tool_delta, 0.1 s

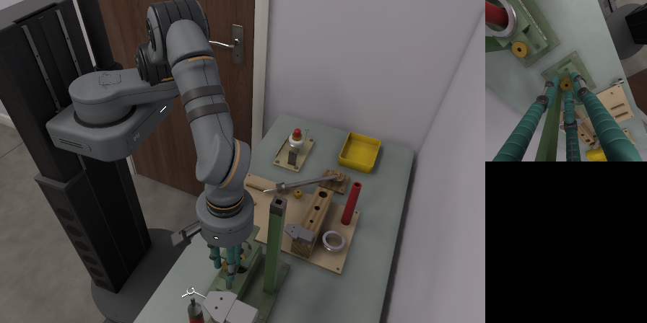R -29 666 394, 0 100 0, -96 0 29, 31. Base. Camera 805, 0 68 73, 100 0 0

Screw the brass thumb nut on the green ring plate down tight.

R500500500500500498483 B500500500
